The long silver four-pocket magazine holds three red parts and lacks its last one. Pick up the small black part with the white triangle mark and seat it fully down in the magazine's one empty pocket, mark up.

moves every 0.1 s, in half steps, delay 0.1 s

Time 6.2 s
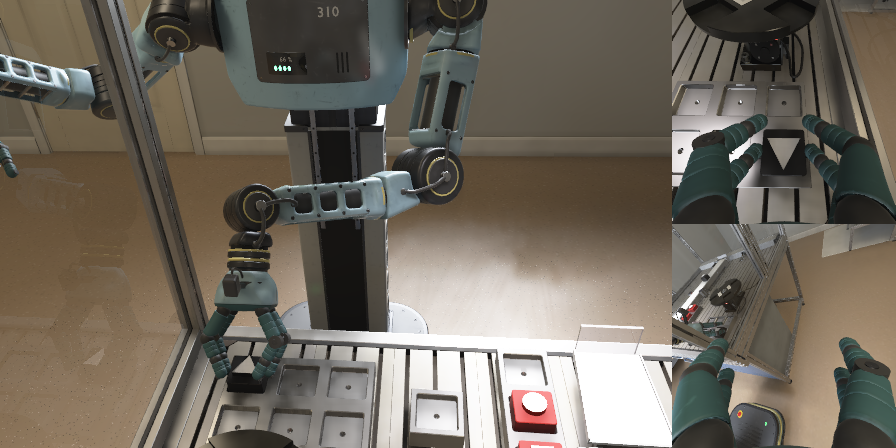C536 R348616450529558424406533490112t519434631i519566631m481566631r481434631e375622543 L455662393492573432401500511036t519527631i519474630m481469631r481531631e526634465

L506438500m500509499r500491499e500486483
L527426502m500510498e512492486
L558426500m500511498r500490498e538498487
L595442500r500489498e567508495
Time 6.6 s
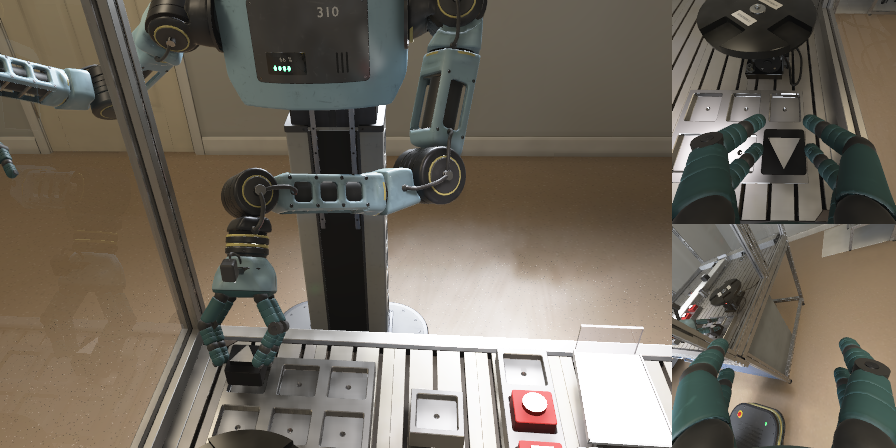C536 R348616449529558424406533490112t519434631i519566631m481566631r481434631e375622543 L456654393492573432401500511038t519527631i519473631m481469632r481531632e527633463

L619464499m500512498r500488498e588516506
L634484498m500512497r500487497e601518517
L639496498m500513497e609514525
L641500499m500514497r500486497e611508530
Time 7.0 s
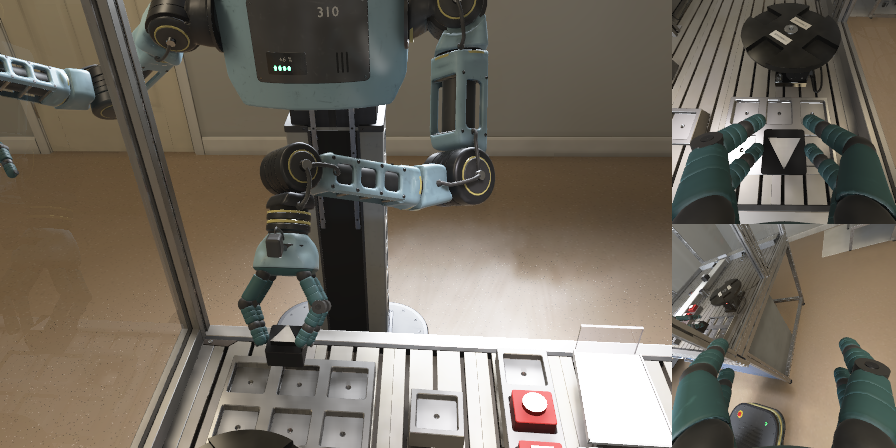C536 R348616450529558424406533490112t519434631i519566631m481566631r481434631e375622543 L474647392492573432401500512038t519527631i519473631m481469632r481531632e541635464

L641500499r500486497e611502534
L641500499m500515496r500485496e609494540
L641500499500498500500r500484496e608486544
L643500500m500516496e606478547
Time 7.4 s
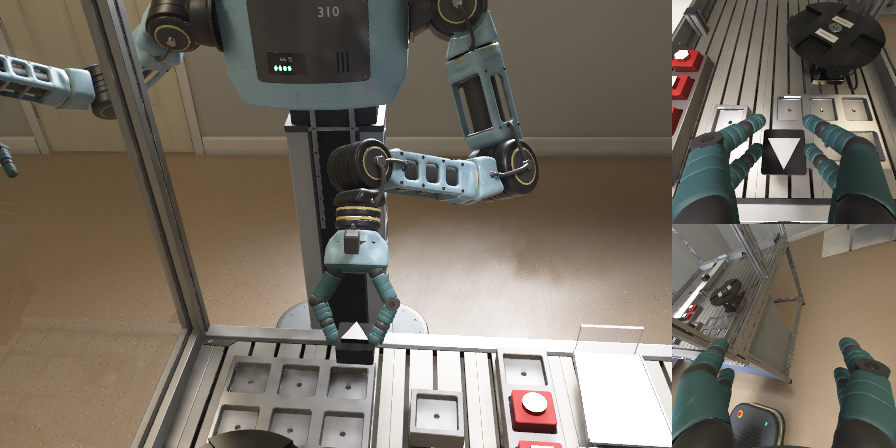C536 R348616450529558424406534490112t519434631i519566631m481566631r481434631e375622543 L497647392492573432401500512038t519527631i519473631m481470632r481531632e560636469

L641500499m500517496r500483496e605472551
L641498499e601464554
L639498498m500518495r500482495e596456556
L636498499r500481495e590448556
